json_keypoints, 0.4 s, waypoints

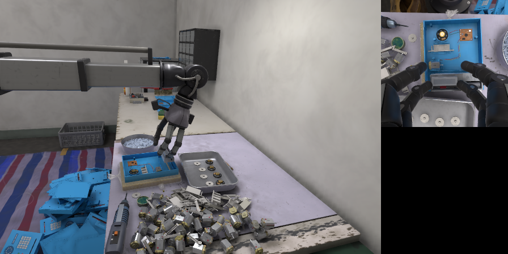R 525 -562 97, -29 25 -92, 67 75 -1, 52, tips 18 -34 147, 18 34 147, -18 28 148, -18 -29 149. Camera 8 -934 415, 82 44 -36, 49 -87 5
{"arm": {"points": [560.4, -591.5, 208.0, 501.5, -588.6, 97.4, 549.5, -534.8, 96.8], "thumb": [18.4, -34.3, 146.6], "index": [18.4, 33.8, 146.8], "middle": [-18.4, 28.5, 148.5], "ring": [-18.4, -29.3, 148.6]}}

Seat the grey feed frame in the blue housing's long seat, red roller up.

{"arm": {"points": [558.6, -591.7, 205.5, 499.9, -588.4, 94.7, 548.7, -534.5, 94.3], "thumb": [18.4, -34.2, 146.6], "index": [18.4, 34.1, 146.8], "middle": [-18.4, 17.6, 146.4], "ring": [-18.4, -18.4, 146.7]}}
